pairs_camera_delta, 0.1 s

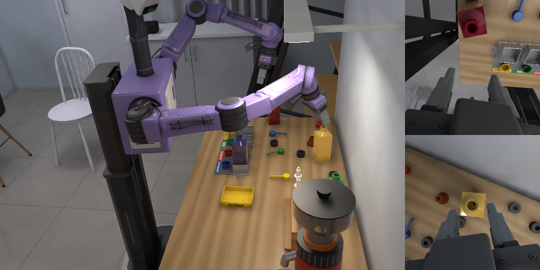R 450 -62 1418, 47 66 58, 38 44 -81, 46. L 268 -257 1700, -11 82 56, -30 51 -80, 54. Base. Camera 905, -10 -85 -51

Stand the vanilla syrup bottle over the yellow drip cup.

R: position x=+8 y=+11 z=+12 | L: position x=+0 y=+0 z=+0 | base forward=+0 left=+0 turn_left=+0.0
